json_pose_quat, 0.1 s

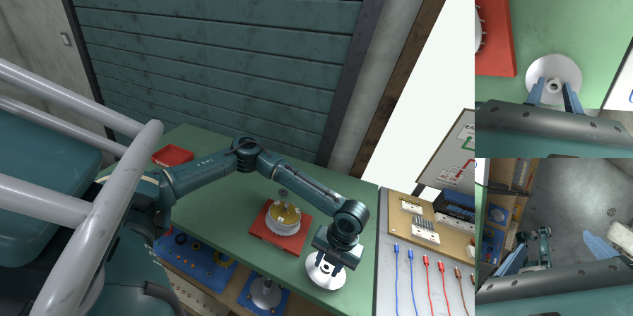R 384 -317 321, 0 0 -100, 0 -100 0, 110. L 532 127 32, 0 0 -100, 68 -73 0, 36. Base. Camera 202 -155 633, 17 80 -58, 98 -18 4
{"right": {"position": [0.384, -0.317, 0.321], "rotation": [0.000, 1.000, -0.001, 0.000], "gripper": 0.110}, "left": {"position": [0.532, 0.127, 0.032], "rotation": [0.002, 0.931, 0.365, 0.000], "gripper": 0.036}, "base": [0.000, 0.000, 0.000]}

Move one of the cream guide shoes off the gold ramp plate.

{"right": {"position": [0.384, -0.317, 0.322]}, "left": {"position": [0.531, 0.127, 0.037], "rotation": [0.004, 0.931, 0.366, 0.001], "gripper": 0.042}}
